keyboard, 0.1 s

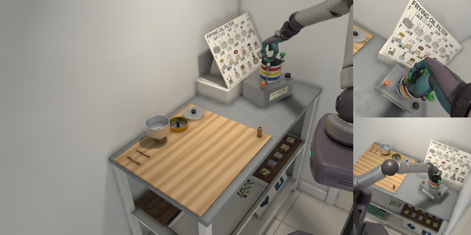R 401 658 1345, -1 100 0, -63 0 78, 17, tips 14 30 124, 23 61 124, 7 64 125, -10 43 56, -22 42 51. Base. Camera 1769, -5 59 81, 100 8 0

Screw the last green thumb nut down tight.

> x15
